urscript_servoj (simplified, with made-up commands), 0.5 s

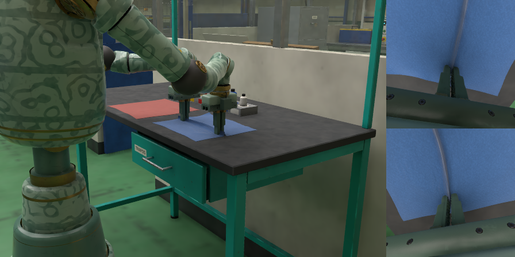R joints 49 11 -51 68 77 -114 -11, 513 -114 873, 0 0 -100, 100 -4 0, 5. L joints 50 8 -49 64 74 -114 -17, 520 99 873, 0 0 -100, -100 3 0, 4. Torso joints 413. Base. Camera -322 -1149 1242, 56 79 -26, 82 -58 0
right: servoj([0.8576, 0.1999, -0.8892, 1.1841, 1.3480, -1.9849, -0.1968])
right: rq_move(243)
left: servoj([0.8655, 0.1352, -0.8560, 1.1149, 1.2977, -1.9819, -0.2921])
left: rq_move(245)
set_torso([0.413])
set_base([0.000, 0.000, 0.0000])

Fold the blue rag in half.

right: servoj([0.8682, 0.2126, -0.8826, 1.2288, 1.3915, -2.0435, -0.1535])
right: rq_move(255)
left: servoj([0.8725, 0.1476, -0.8461, 1.1678, 1.3420, -2.0497, -0.2389])
left: rq_move(255)
